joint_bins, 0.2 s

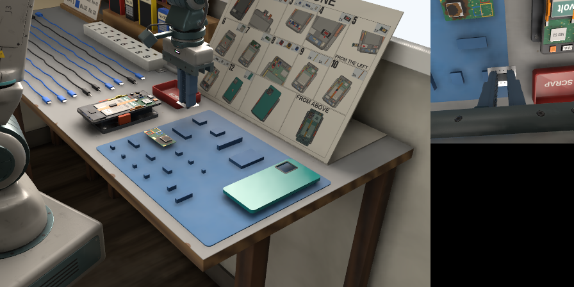R joints 28 10 15 117 -3 52 6, 455 -103 51, 1 0 -100, 31 95 0, 13. Torso joints 389. Camera -329 -668 509, 73 46 -50, 55 -84 3

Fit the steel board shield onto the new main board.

118 119 134 137 130 128 143 0 128
